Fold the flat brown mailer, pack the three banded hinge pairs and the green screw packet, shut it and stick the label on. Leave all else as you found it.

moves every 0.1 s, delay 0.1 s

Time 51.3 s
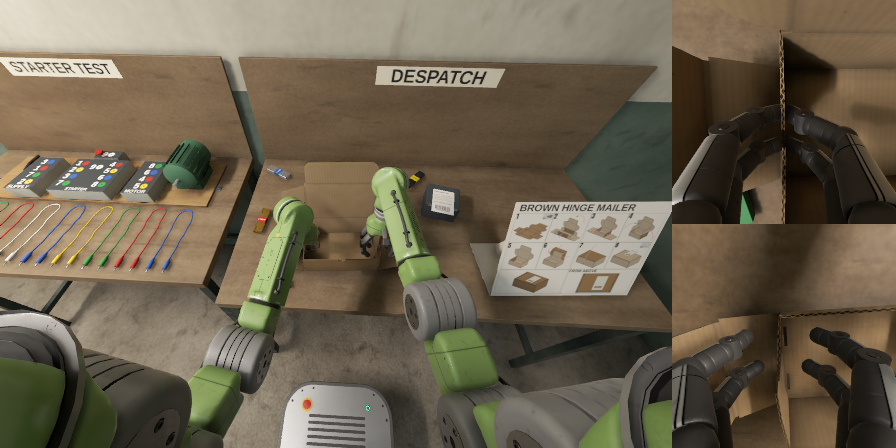C552 R531668356500599487400500503056t518462646i518534647m482530646r482468646e542610289 L473677366501595532600500499000t519504645i518493646m482493643r482507643e456627272

R503455499506534502500t500503500
R505459499508544503500t500504500m500501500e507488481
R507465500509548505500
R511476501507549507500
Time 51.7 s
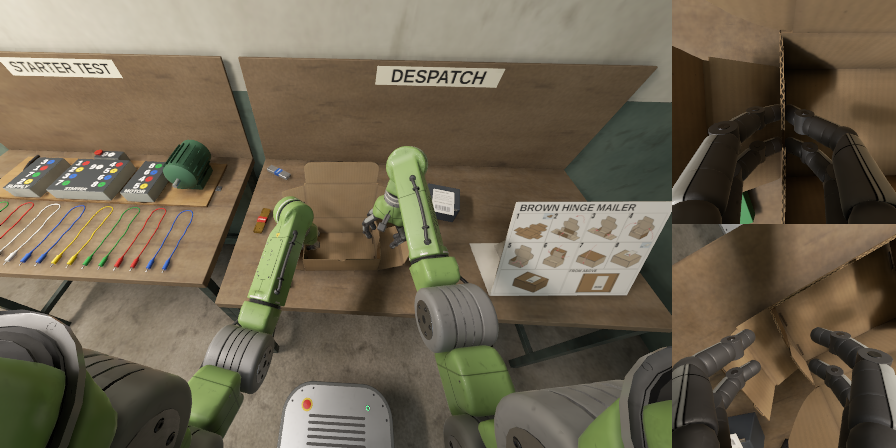C552 R533650356493600500415494552053t518465646i518534647m482534647r482466646e544602283 L473677366501595532600500499000t519504645i518493646m482493643r482507643e456627272

R517486505505549510500
R523496508504549513500
R526502509504549515500
R527505509505548516500
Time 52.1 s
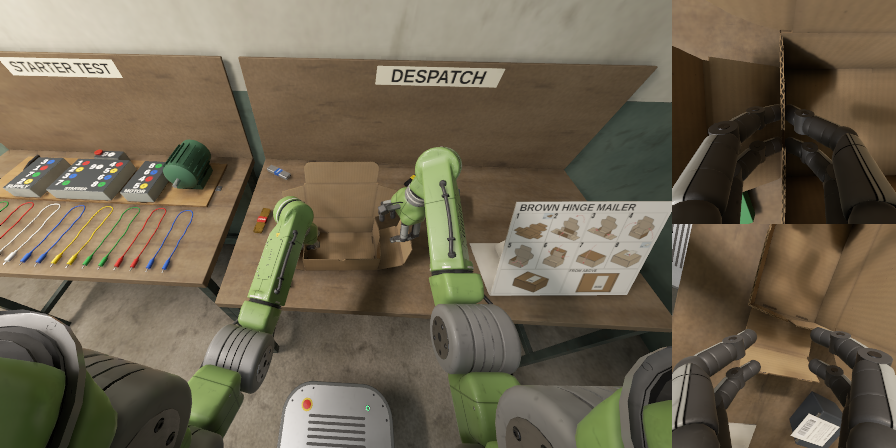C552 R540645359482597517473479594052t518466646i518534647m482534647r482466646e549601275 L473677367501595532600500499000t519504645i518493646m482493643r482507643e456627272

R528506508505548516500
R528506508503547518500
R527506509502545521500
R527506510500543525500
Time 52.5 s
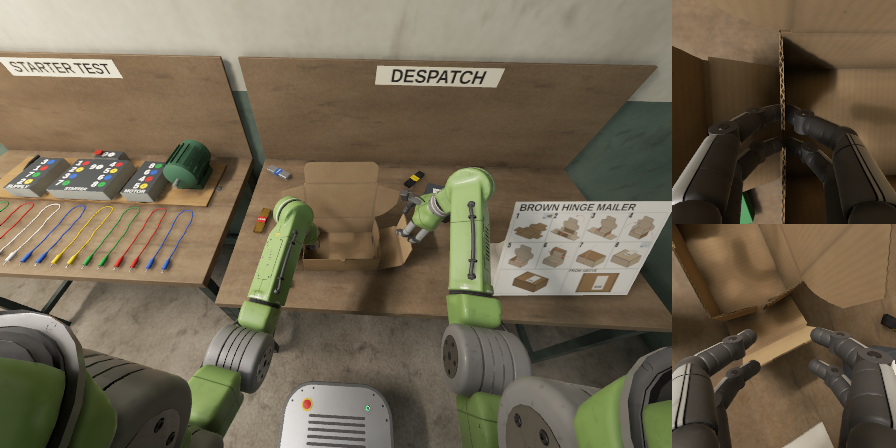C552 R552647364477590537546477586052t518466646i518534647m482534647r482466646e553606268 L473677367501595532600500499000t519504645i518493646m482493643r482507643e456627272

R527506510499542528500
R528506510499541529500
R527507509500540530500
R523512509499538532500
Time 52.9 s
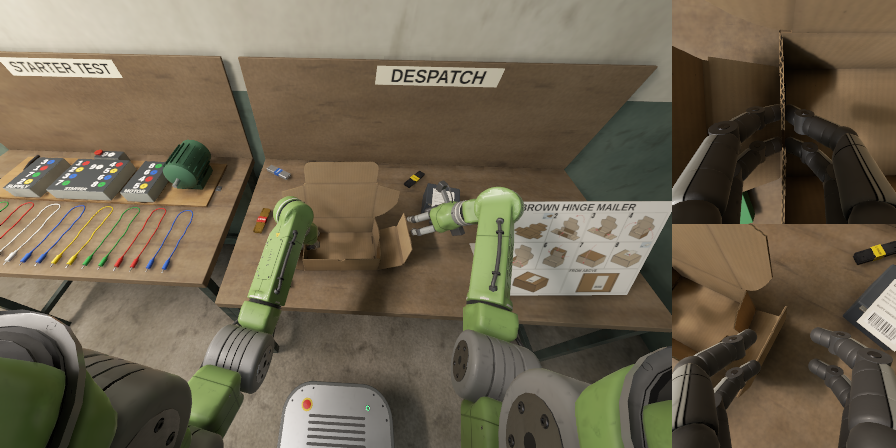C552 R564649369469579552591508542052t518466646i518534647m482534647r482466646e556608265 L473677366501595532600500499000t519504645i518493646m482493643r482507643e456627272

R518519509499534535500
R507533508500524538500
R497545506502513540500
R492546505503507537500
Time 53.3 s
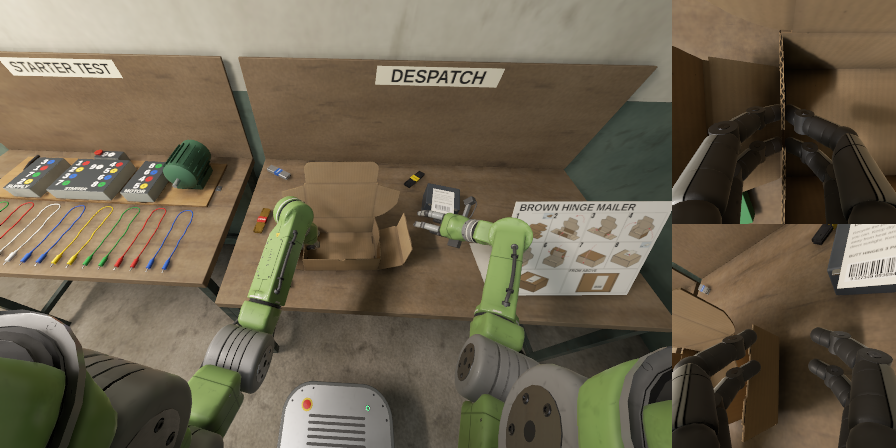C552 R569660373456560567582558502052t518466646i518534647m482534647r482466646e560612263 L473677367501595532600500499000t519504645i518493646m482493643r482507643e456627272

R492539504503504530500
R494523502503502517500
Re500525498
Re497521495
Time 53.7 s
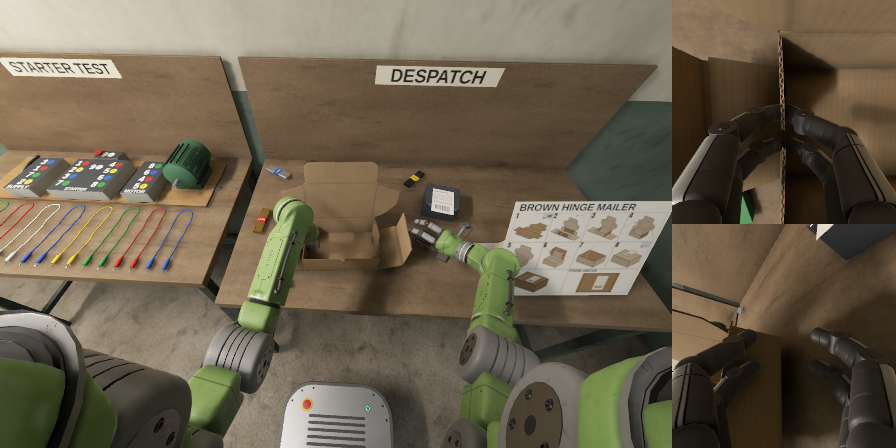C552 R566672374441539571556583501052t518466646i518534647m482534647r482466646e565620268 L473677366500595532600500499000t519504645i518493646m482493643r482507643e455627272

R498500499
hold
hold
R490503500499499507500
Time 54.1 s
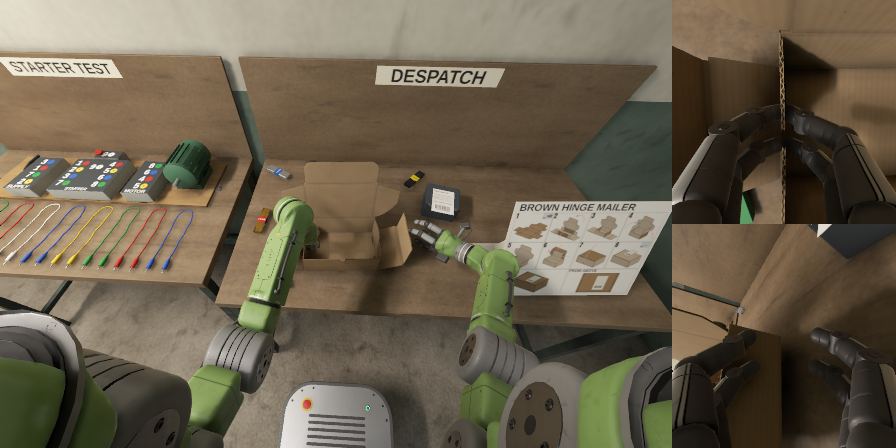C552 R566672374442539571556583501052t518466646i518534647m482534647r482466646e565620269 L473677367501595532600500499000t519504645i518493646m482493643r482507643e456627272

R480506499499499513500
R477506499499498514500
R478503500499497512500
R477498501498495507500e497507503 Le500500502
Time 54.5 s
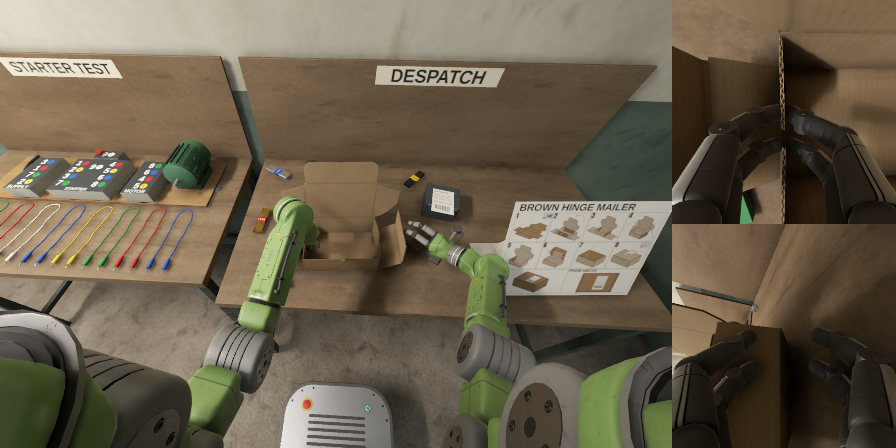C552 R559674374434530569542591501052t518466646i518534647m482534647r482466646e565622270 L473677366501595532600500499000t519504645i518493646m482493643r482507643e456627272

R475494501497494502500
R471491502497493496500
R468489503497493492500
R468490504497494489500
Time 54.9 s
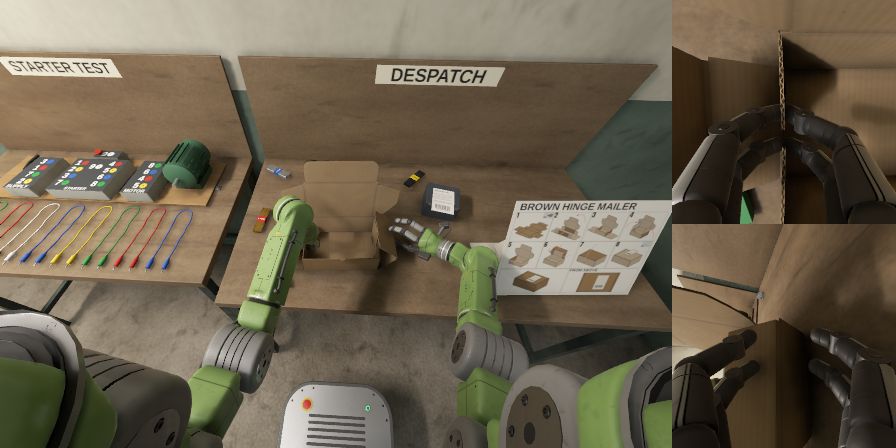C552 R548671374428532562541591501052t518466646i518534647m482534647r482465646e562622271 L473676366500595532600500499000t519504645i518493646m482493643r482507643e456626272

R469491504498494486500
R470490504498495482500
R472490504497496478500
R476492503498497475500
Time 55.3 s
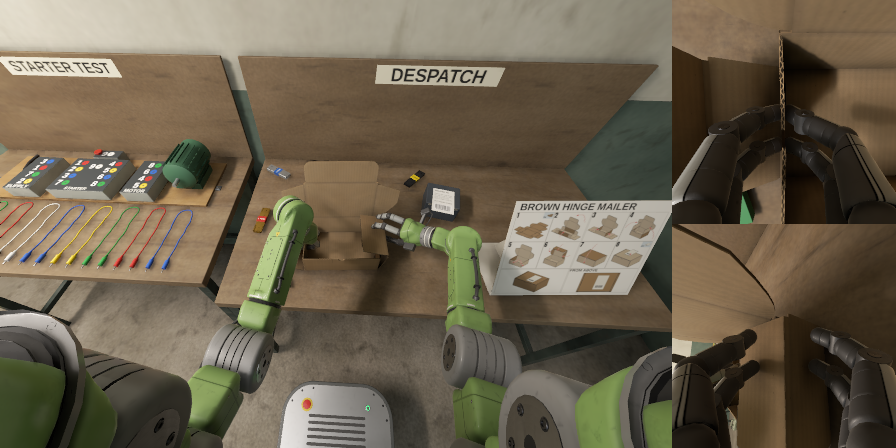C552 R535667376433550555561579501052t518466646i518534647m482535647r482465646e557618270 L473676366500595532600500499000t519504645i518493646m482493643r482507643e456626272

R480495503499498474500
R486500502500499474500m500498500r500501501
R490504502501500474500m500497500e488499496 Le500500502
R492507502502501475500
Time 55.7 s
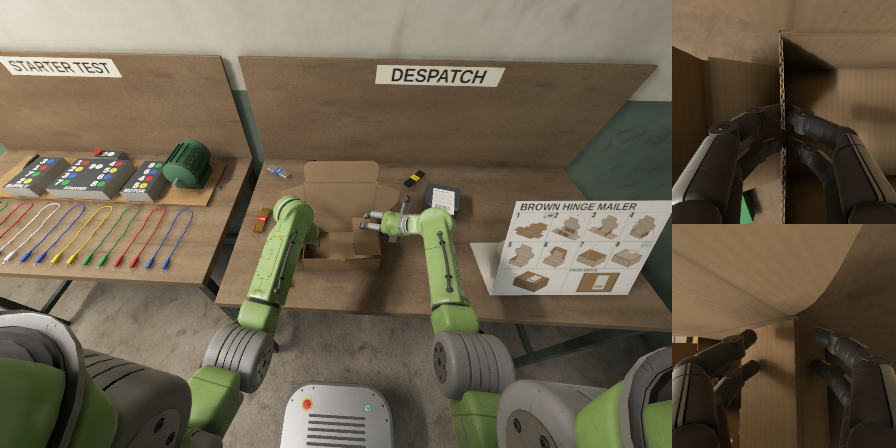C552 R529666377456572553586551502052t518466646i518534647m482536647r482465647e551613268 L473676367501595532600500499000t519504645i518493646m482493643r482507643e456626272

R493510501504502477500m500497500r500502500
R494511500508502479500
R495511498511503481500
R496509497513503485500
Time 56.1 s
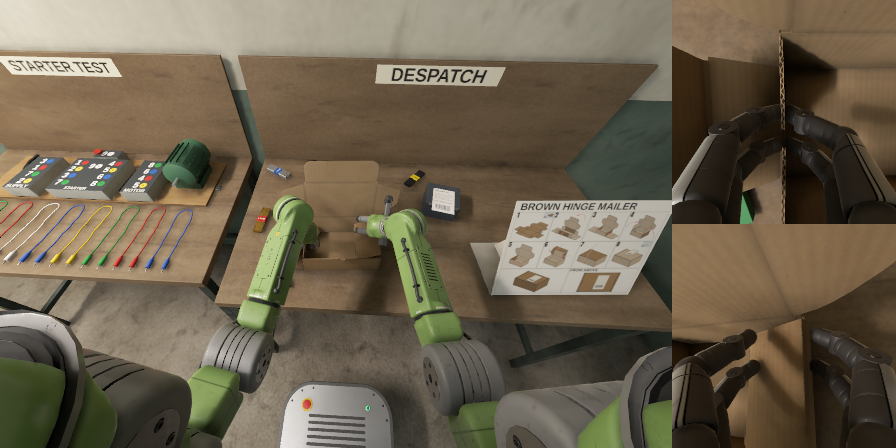C552 R527670377482578561598521503052t518466646i518534647m482535647r482466647e547615264 L473676367501595532600500499000t519504645i518493646m482493643r482507643e456626272

R498507497513502490500
R499505498508501496500r500501499
R500504499503500499500m500497500
hold
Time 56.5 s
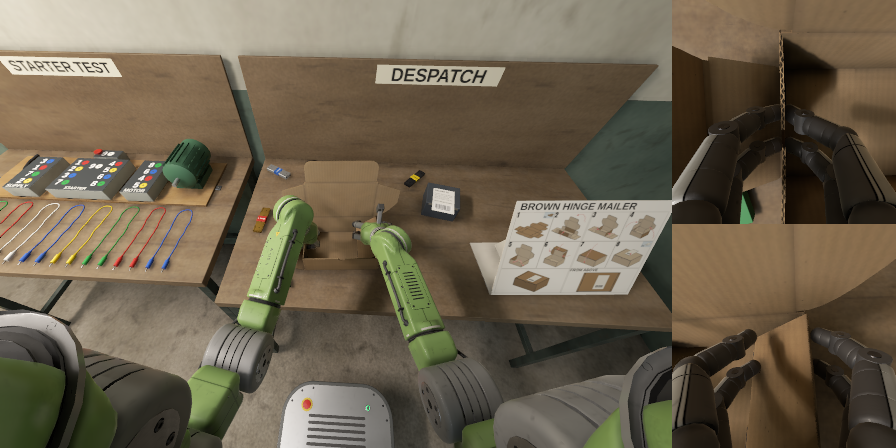C552 R526671377492569572600509502052t518466646i518534647m482535647r482466647e546618257 L473676367501595532600500499000t519504645i518493646m482493643r482507643e456626273

hold
hold
Rr500500501
Rt500502500i500497500m500498499
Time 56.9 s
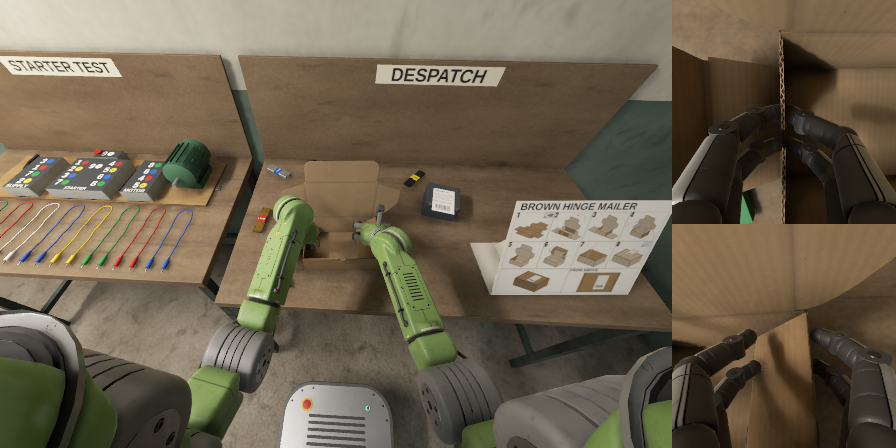C552 R526671377492569572600508503052t518466646i518534647m482535647r482466646e546619257 L473676367501595532600500499000t519504645i518493646m482493643r482507643e456626272

R500503499502500498500t500505500i500495500m500499500
R501505499503500497500i500495500
R501505500503500498500t500505500i500499500m500501500
R502504500t500505500m500501500
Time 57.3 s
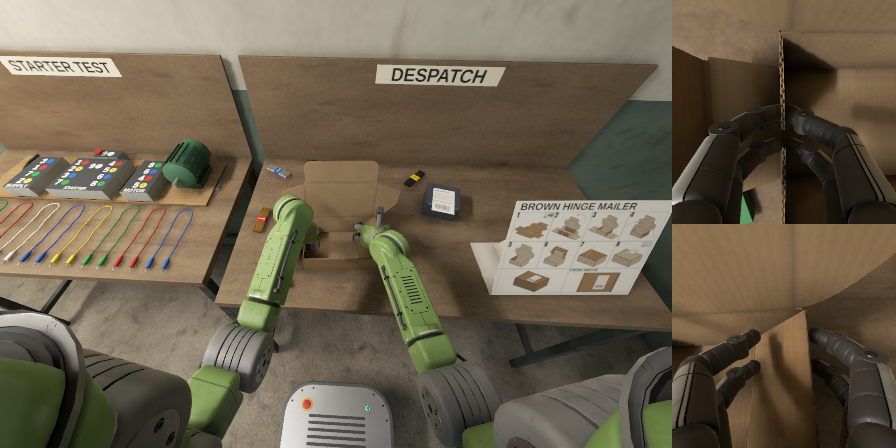C552 R526673377494568574600506503045t518470646i518531647m482534647r482466647e546619256 L473676367501595532600500499000t519504645i518493646m482493643r482507643e456626272

R503504500500500499500t500505500i500501500
R503504500t500505500
R503504500500500499500t500505500
R503504500t500504500
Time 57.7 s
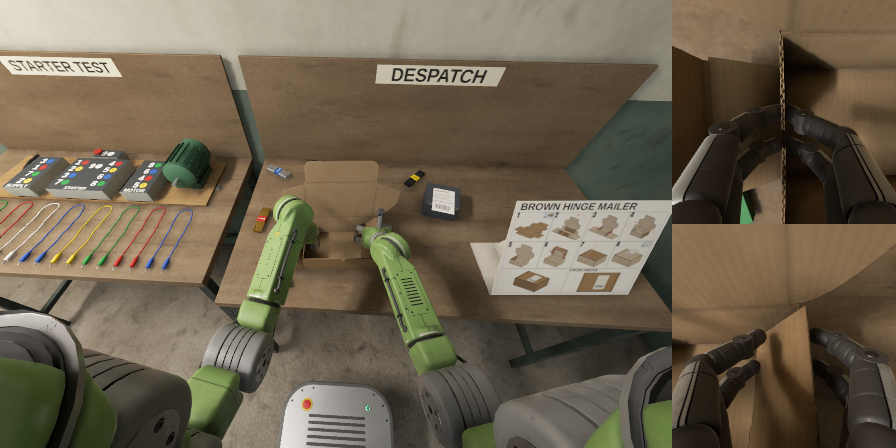C552 R528674377494567574600505503039t518476646i518532647m482535647r482466647e546620256 L473676367501595532600500499000t519504645i518493646m482493643r482507643e456626272

R503503500t500504500
R502503501500500499500t500504500
R502503500t500504500
R503502500t500504500
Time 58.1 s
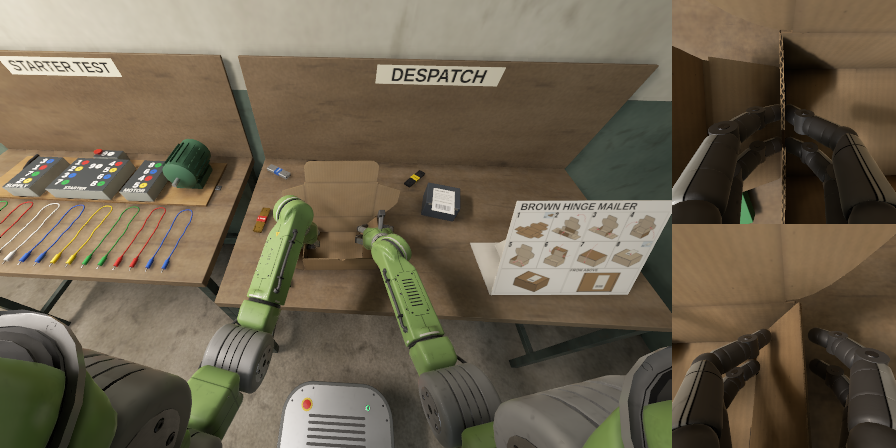C552 R529675377495567574600504503034t518481646i518532647m482535647r482465647e546621256 L473676367501595532600500499000t519504645i518493646m482493643r482507643e456626272

R503502500t500504500
R503503500t500499500i500499500m500499500r500502499
R502503500500500499500t500513495i500480495m500480496r500522495
R502503500t500525487i500461485m500461486r500540485
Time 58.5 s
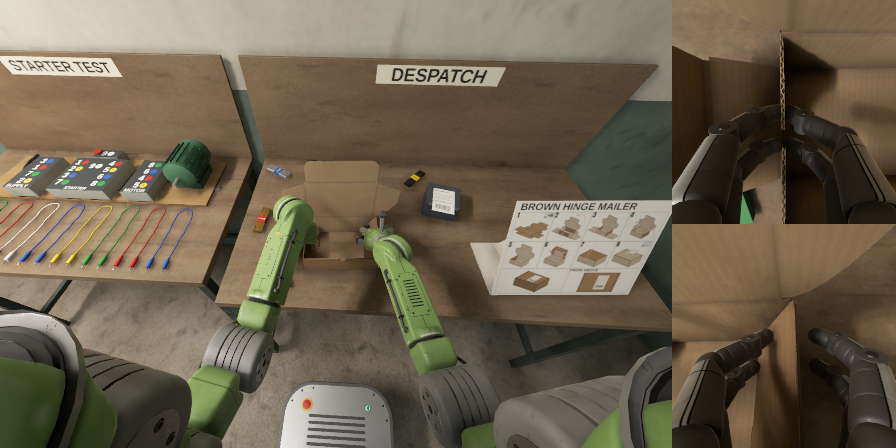C552 R530676377495567574600504503033t518482647i518531647m482534647r482466647e546621256 L473676367501595532600500499000t519504645i518493646m482493643r482507643e456626272

Rt500534479i500453474m500452475r500548475
R501500501t500527483i500463479m500465481r500535482
Rt500522486i500471485m500474487r500522490
Rt501524484i500469483m500471485r500522488 L499508499
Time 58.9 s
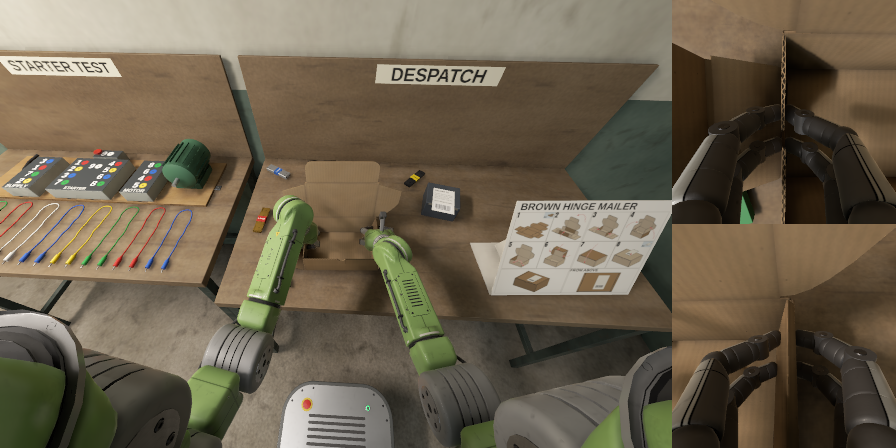C552 R530678376497568573600502502007t518492643i518515642m482516642r482487642e546621256 L473676366501595532600500499000t519504645i518493646m482493643r482507643e456626272

R498498500
hold
Rr500522488
hold
R498499500501500502500t500521487i500471485m500474487r500519491
R499499499501501504500t500515492i500479491m500482492r500510496
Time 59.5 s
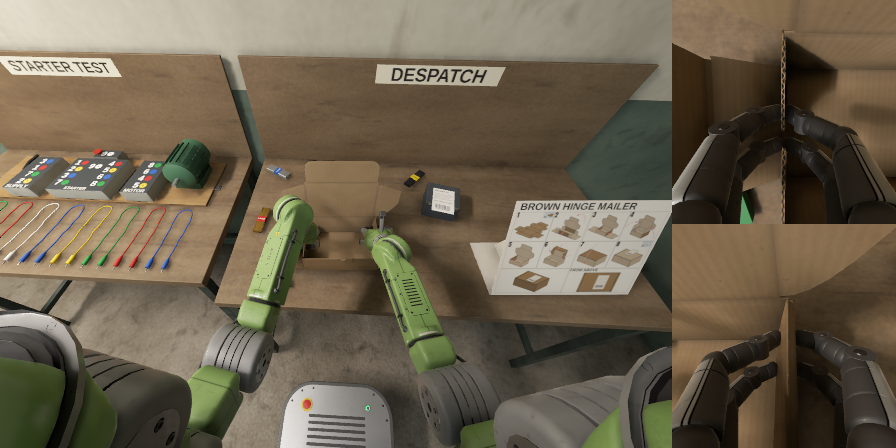C552 R530677377497568573600502502007t518492643i518515642m482516642r482487642e546621256 L473676367501595532600500499000t519504645i518493646m482493643r482507643e456626272

R500500498501502506500t500511495i500485495m500488496r500503499
R500503498t501508496i500490497m500492498r500499501
R499506498501500503500t501507496i500494498m500495498r500496501
R499510498t501506497i500496499m500496499r500495502
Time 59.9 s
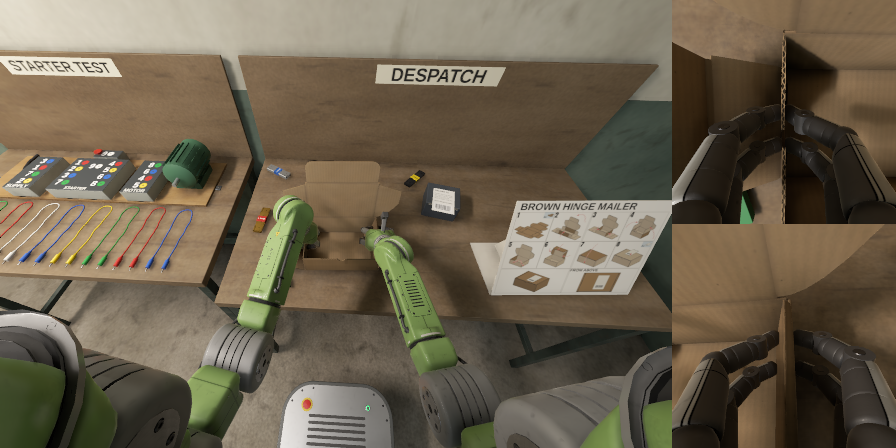C552 R531677376495567574600507500008t518490644i518515643m482517643r482486643e546621256 L473676367501595532600500499000t519504645i518493646m482493643r482507643e456626272

R499514499t501507496i500497499m500497499r500494501
R500518498500500500500t501506498i500499500m500499500r500502499
R500520498500500499500t500505498i500498500r500503498
R500517498501500499500t500506498i500494499m500494499r500507498
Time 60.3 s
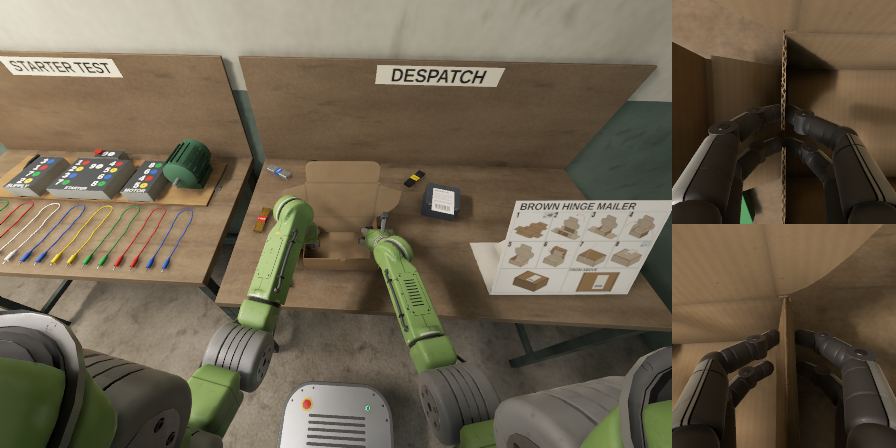C552 R531678377495568573600507500010t519491644i518517643m482519643r482482644e547621257 L474676367501595532600500498000t519504645i518493646m482493643r482507643e456626273

R500513498502500499500t500508498i500492498m500493499r500506499
R501508499i500492498r500504499
R500504499r500502500
R500503499
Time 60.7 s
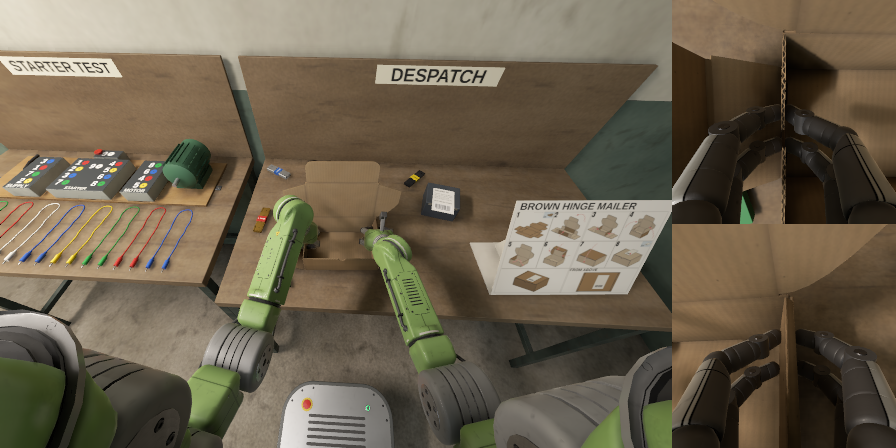C552 R530678377496569573600505500008t519492644i518517644m482519644r482488642e546621257 L473676367501595532600500498000t519504645i518493646m482493643r482507643e456626273

R500504499502500501500
R500508499
R500513499502500500500
R500518499
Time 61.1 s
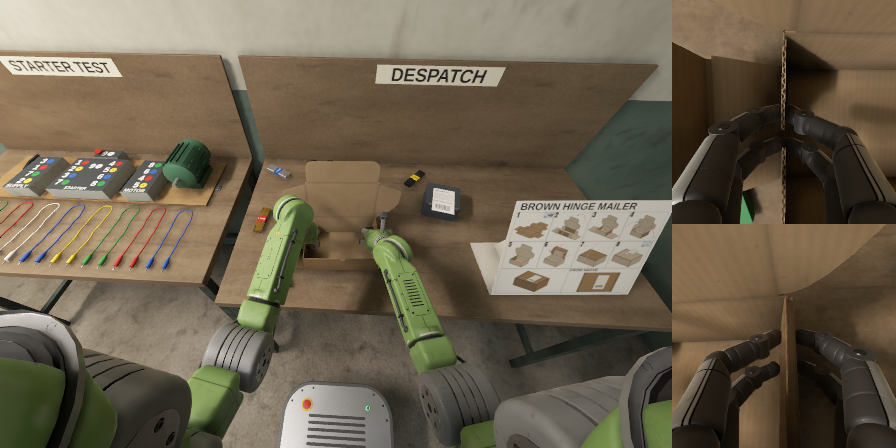C552 R530678377496568573600506500008t519492644i518517644m482519644r482488643e546621256 L473676367501595532600500498000t519504645i518493646m482493643r482507643e456626273

R500522499
R501525499
R501528498
R501529498
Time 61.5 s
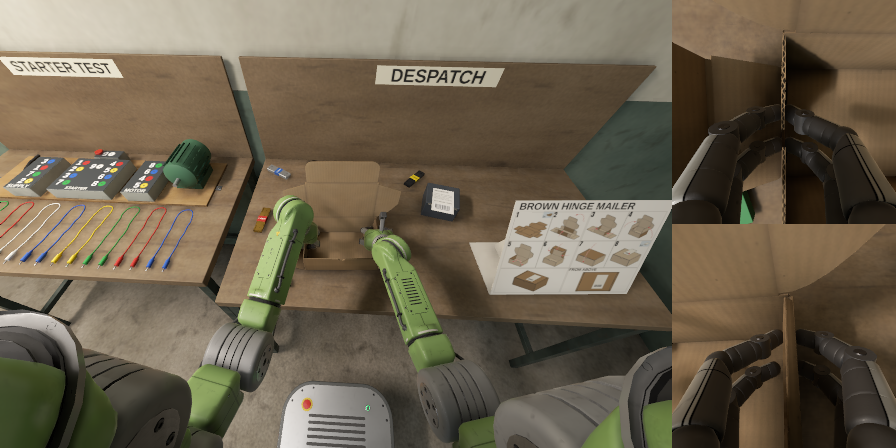C552 R530679378497569573600505500006t519494644i518517644m482519644r482488643e546622259 L474676368501595532600500499000t519504645i518493646m482493643r482507643e456626274

R501529498t500503499i500493499m500494499r500499500
hold
hold
R501525499504498501500
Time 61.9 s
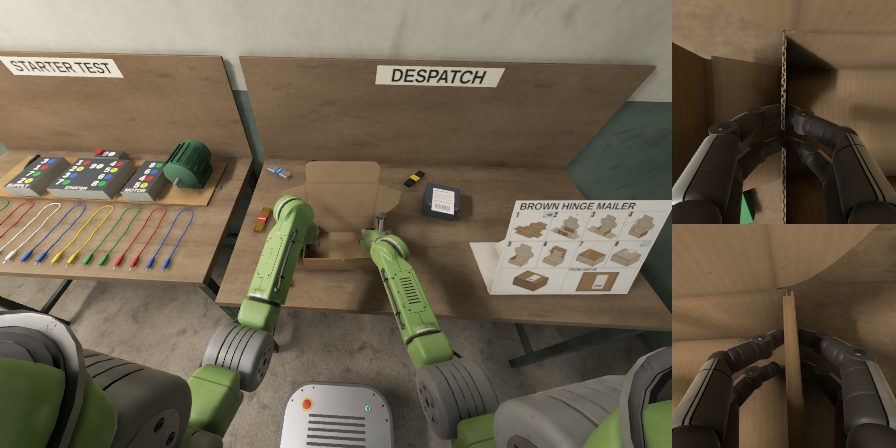C552 R531680378498570572600504499005t519496643i518517644m482519644r482488643e546622259 L474676367501595532600500498000t519504645i518493646m482493643r482507643e456626274

hold
hold
R500516499504498503500e503511491 Le500499502
R500508499504497505500
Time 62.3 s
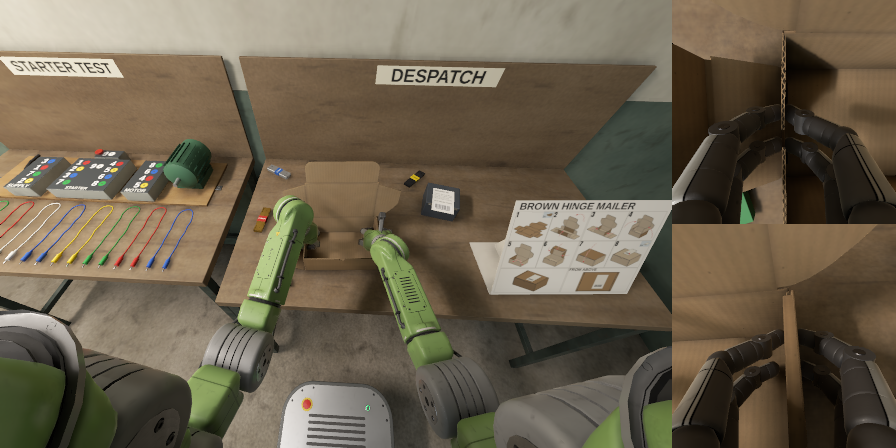C552 R530680378498570571600504499005t519496643i518517645m482519644r482487643e546622260 L474676367501595532600500499000t519504645i518493646m482493643r482507643e456626274

R500502500505498505500
R500498500505498504500
R499497500t500504498
Ri500493497
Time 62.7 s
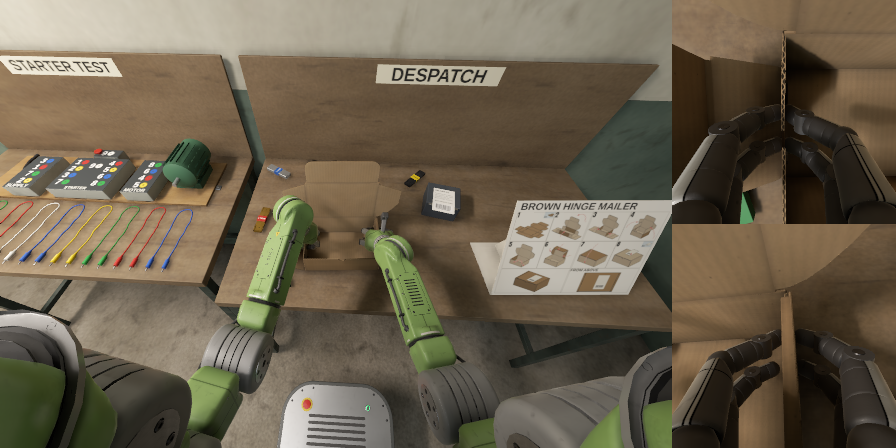C552 R530679376494569572600509500006t519495644i518517645m482520645r482487643e546622257 L473676366501595532600500499000t519504645i518493646m482493643r482507643e456626272

R499504500t500507498i500490497m500490497r500503500
R499509500
R499514499
R499518500i500489496
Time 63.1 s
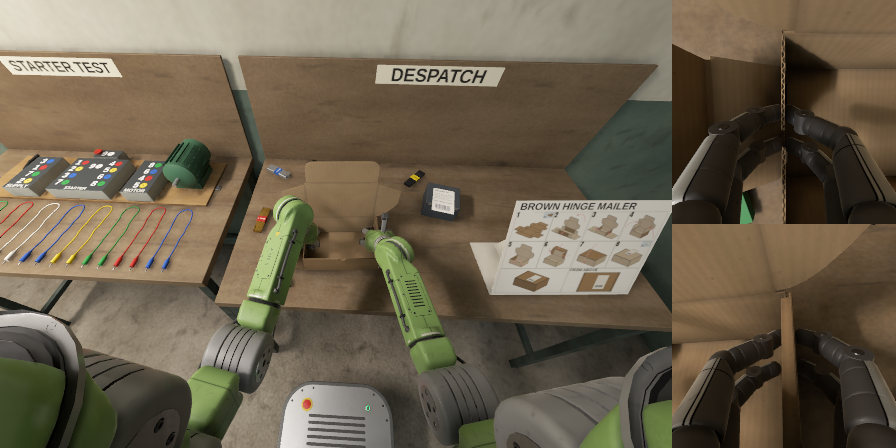C552 R530679377493568573600509501005t518496644i518517645m482520645r482490643e547623257 L473676367501595532600500499000t519504645i518493646m482493643r482507643e456626273

R500522499
R500525499
R500526499
R500527499
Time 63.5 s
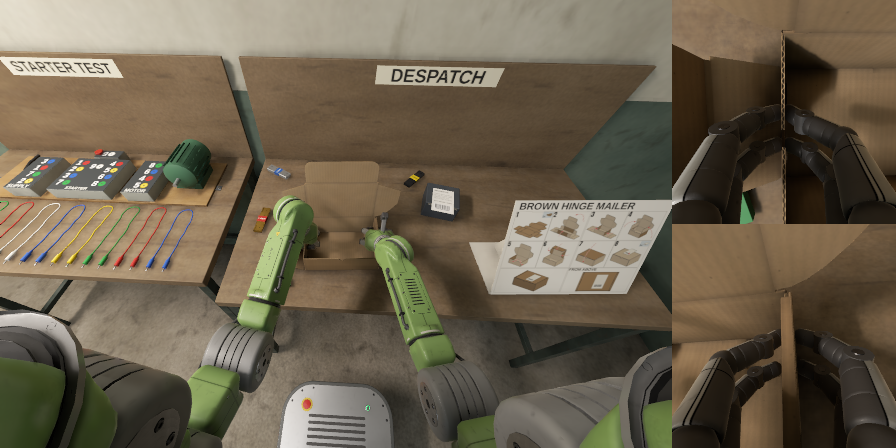C552 R530679378493568573600509501004t519496644i518517645m482519645r482490643e547623259 L473676367501595532600500499000t519504645i518493646m482493643r482507643e456626274

hold
R500527499
hold
hold
R501520498 L500507502t500483491i500525486m500507497r500492497
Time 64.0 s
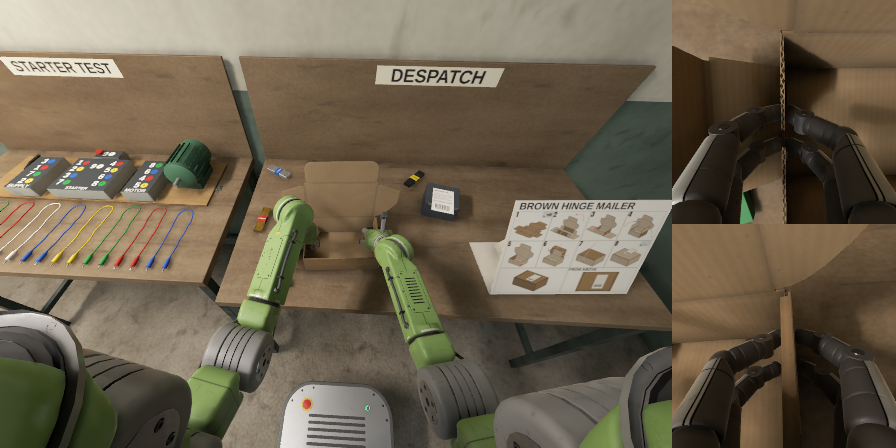C552 R530679378493569572600509501004t519496645i518517645m482519645r482490643e547623259 L473676367501595532600500499000t519504645i518493646m482493643r482507643e456626274

R501513498 L500506502t500501500i500500501m500501500r500499500
R500509498 Lt500502500i500499500m500499500r500501500
R500507498 L500505502t500502500i500499500m500499500r500502500
R500507498 L500503501t500502500i500498500m500498500r500502500
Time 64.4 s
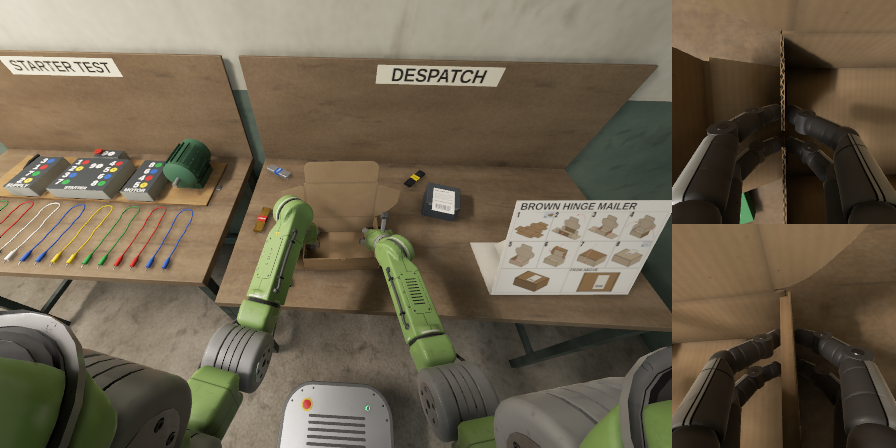C552 R530679377493569572600509501005t519495645i518516645m482519645r482490643e547622257 L473676366501595531600500499000t519506646i518491647m482492644r482508644e456626273

R500507498 L500499500i500498500m500497500r500503500
L501489500t500512500i500490499m500488501r500511501
L501478500t500517501i500485500m500482502r500517502
L501466499t500520501i500481501m500478503r500522503
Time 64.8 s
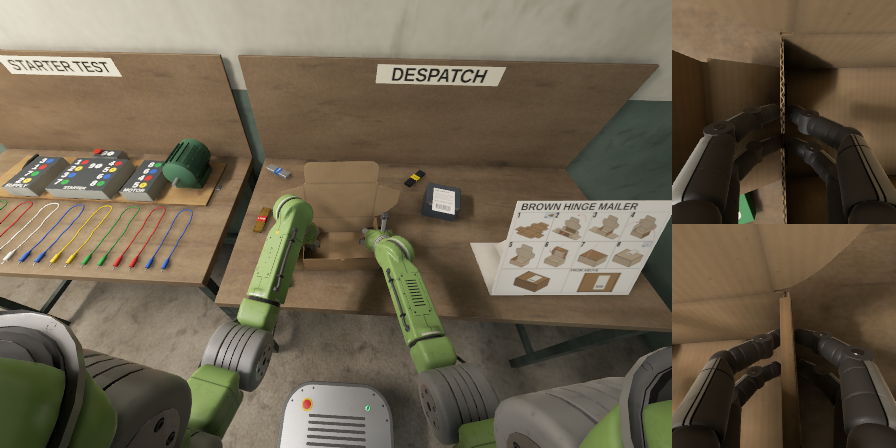C552 R530679376493568573600509501005t518495645i518516645m482519645r482490643e547622256 L473676366501595530600500499004t519508646i518489646m482490644r482510644e456625273

Re501503496 L500458497500500499500t500517501i500483501m500481502r500519502e501489504
L498452493500500497500m500489501r500512501e498488500
L493452489501499495500m500496500r500504500e495488496
Re501506497 L481459489502499491500
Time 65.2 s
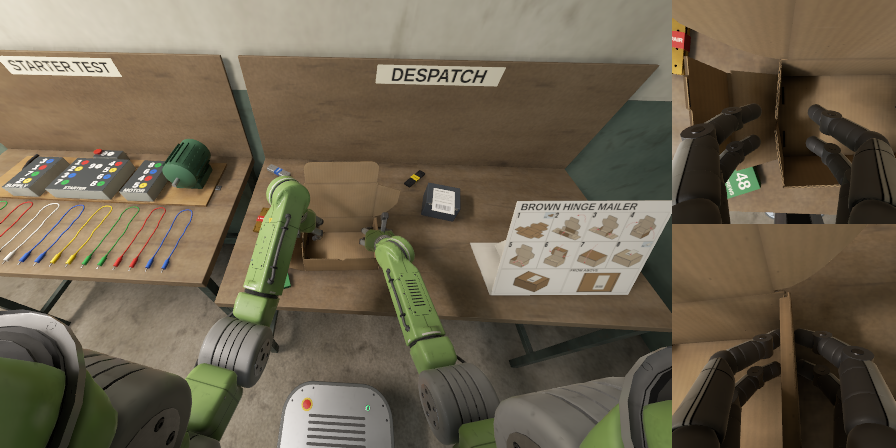C552 R530679376493568573600509501005t518495645i518516645m482519645r482490643e547622256 L473659365503595531600498498048t519532647i518468647m482466647r482534647e456621273

L467470493502498489500
R500507498502500500500 L456487501502498488500
L451503508502498489500
L448511511502499489500
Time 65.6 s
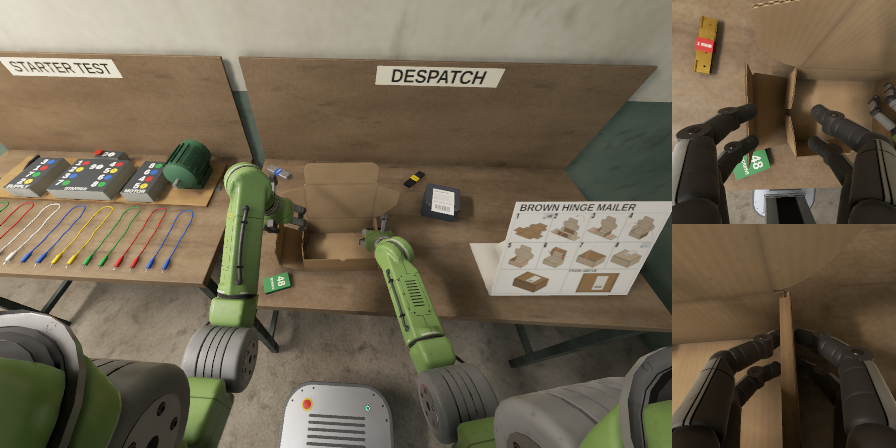C552 R530680377493568573600509501005t518495645i518516645m482519645r482490643e547623257 L461646363516593535599483500052t519534647i518466647m482465647r482535647e451619271

L449512512502499488500
L453518512502498484500
L460526513503497478500
L476538513505496469500
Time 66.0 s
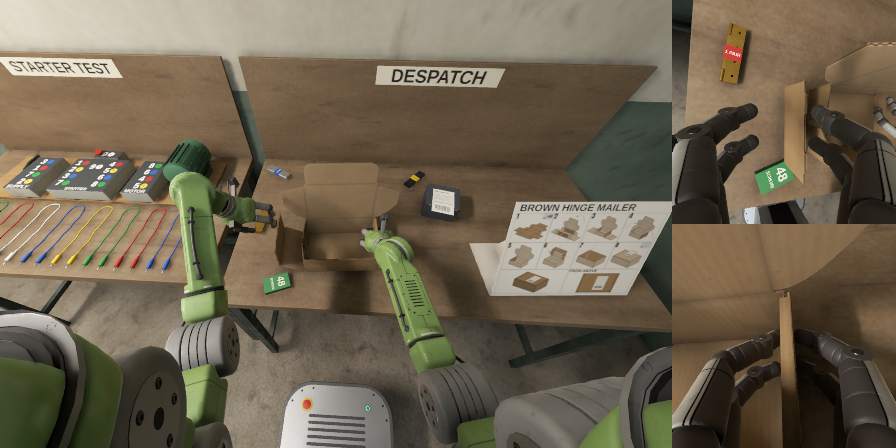C552 R530680377493568573600509501005t518495645i518516645m482519645r482490643e547623256 L441652368533587537593464501052t519534647i518466647m482465647r482535647e442619274

L493546513505496462500
L503546511505496462500
L507538509505496468500
L516525505503497477500
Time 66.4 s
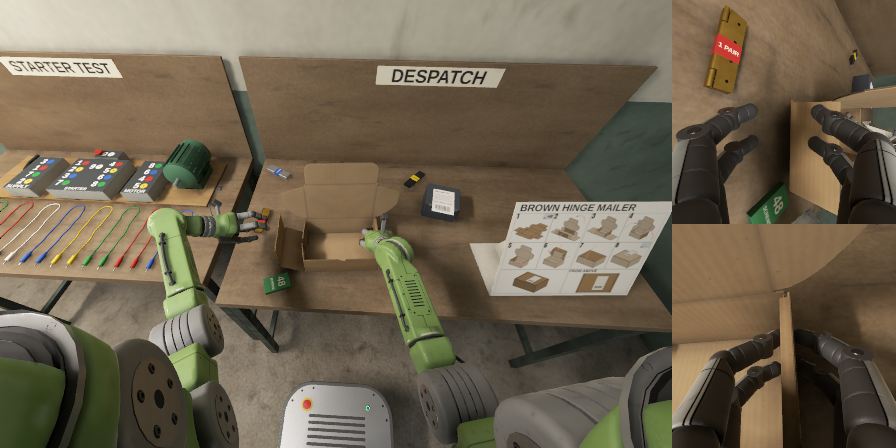C552 R530680377493568573600509501005t518495645i518516645m482519645r482490643e547623256 L436668373569557544564423502052t519534647i518466647m482465647r482535647e432624279

L524512501501499486500
L528506499500500491500
L527503499500500492500
L525498500501499495500
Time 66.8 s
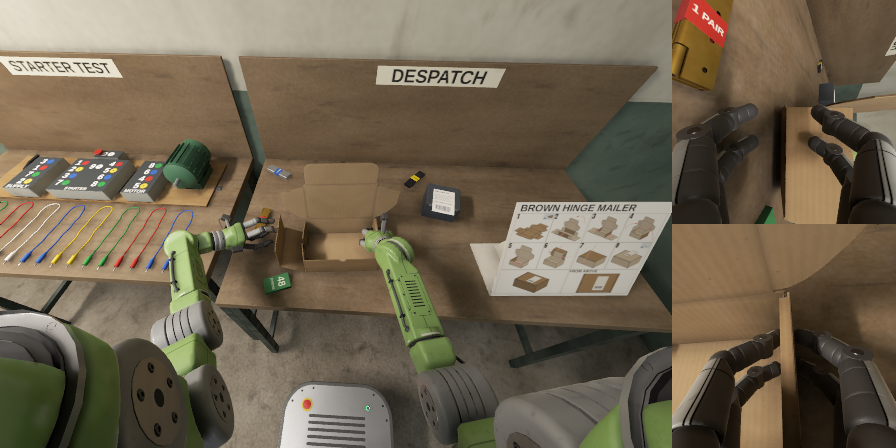C552 R530680376493568573600509502005t518495645i518516645m482519645r482490643e547623256 L443674375579538547543410501052t519534647i518466647m482465647r482535647e431627281

L525494499501498499500
L528490499501497504500
L532489499502496508500
L532490499502497511500
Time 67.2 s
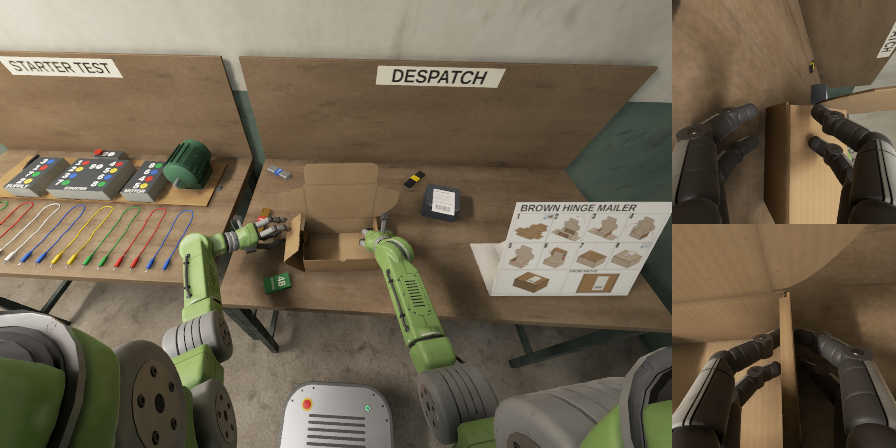C552 R530680376493568573600509502005t518495645i518516645m482519645r482490643e547623256 L455672375579535550540408501052t519534647i518466647m482465647r482535646e437629276

L531491499501498513500e518503480
L529490500500499517500r500499500e516501484
Rt500508496i499491497m499491497 L528489501500500522500
L524491501500500524500
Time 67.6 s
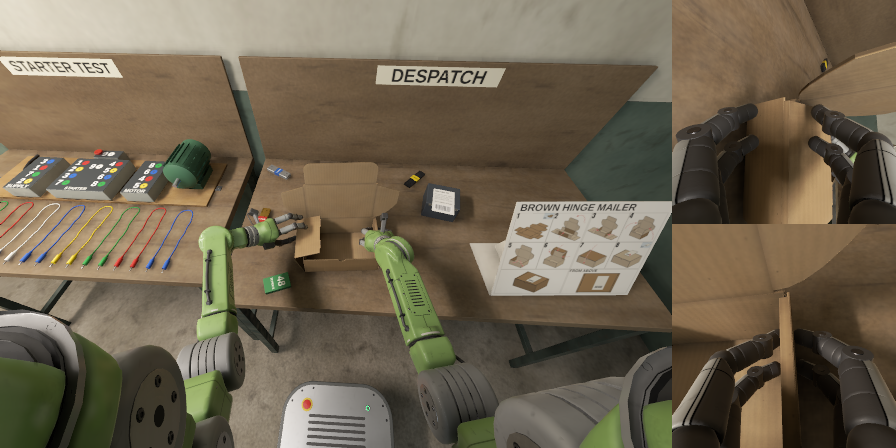C552 R530680377493568573600509502005t518495645i518516645m482519645r482490643e547623256 L466669375571546553554416501052t519534647i518466647m482465647r482535646e444630268

L519495500500500525500m500501500
L513500500501499526500r500498501
L510504500502498526500m500503500
L508507500503498525500
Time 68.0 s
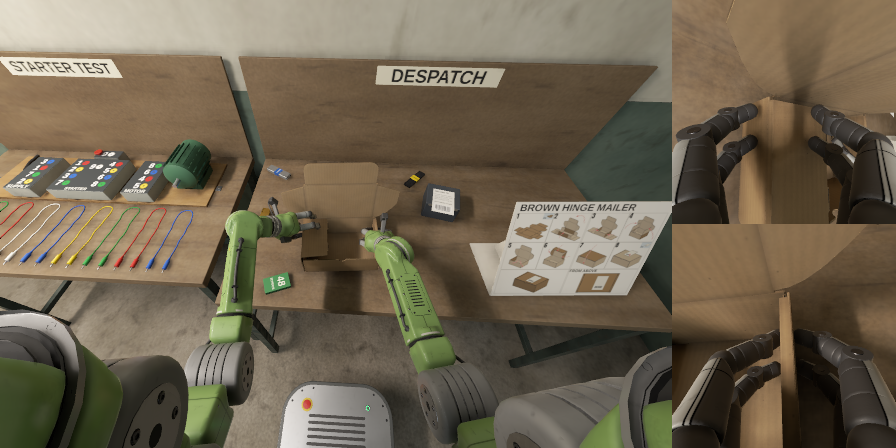C552 R530680377493568573600509502005t518495645i518516645m482519645r482490643e547623256 L475667376546571553583444502052t519534647i518466647m482464647r482535647e449628265

L507509499505497524500r500499500
L506510499508497522500m500502500
L505510498510497520500
L503508498512497515500m500501500
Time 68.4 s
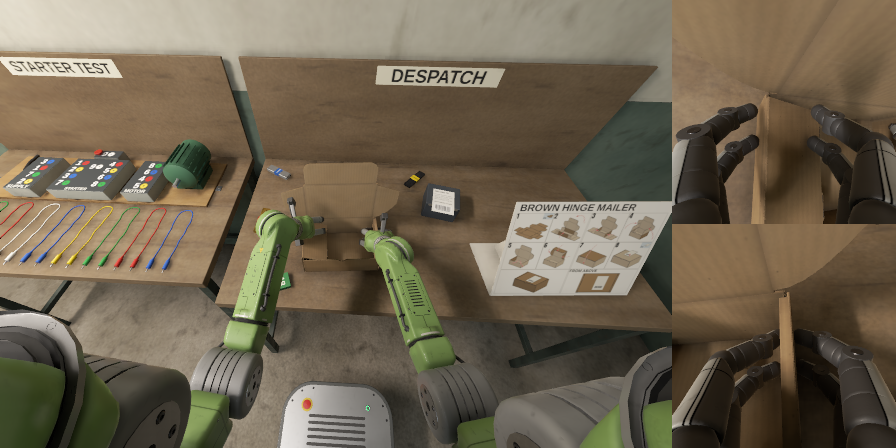C552 R530680377493568573600509501005t518495645i518516645m482519645r482490643e547623256 L477670376521578559596472502052t519534647i518466647m482466647r482534647e453628262

L502506498513498509500r500500499
L500504498509499505500
hold
hold
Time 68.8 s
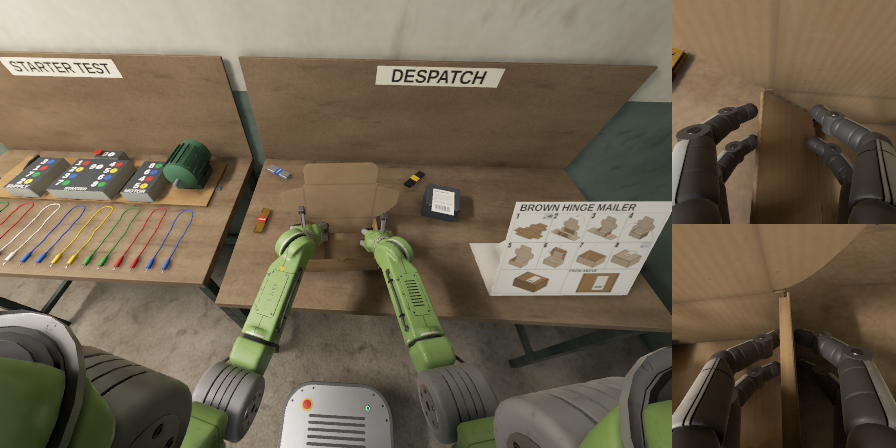C552 R530680377493568573600509501005t518495645i518516645m482519645r482490643e547623257 L478672375504569572600491503052t519534647i518466647m482466647r482534646e453632257

Lm500499500
Lt499497500i500503500m500503500
Ri499491496m499491497 L500502499502500502500t499494500i500505500m500505500r500500501
Ri499491496m499491497 L499504499503500503500i500505500
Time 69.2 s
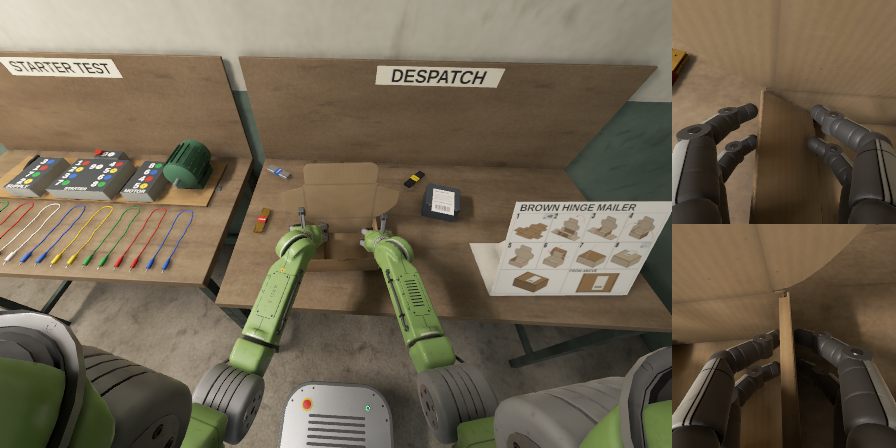C552 R530680377493568573600509501005t518495645i518516645m482519645r482490643e547623256 L477673375504569573600491503050t519533647i518467647m482467647r482534646e453632256

Ri499491496m499491497 L499505499503500503500t500494500i500506500m500499500
Ri499491497m499491497 L498505499t500494500i500506500m500498500
Ri499491497m499491497 L497504500t500494500i500506500m500498500
Ri499491497m499491497 L497503500t500494500i500500499
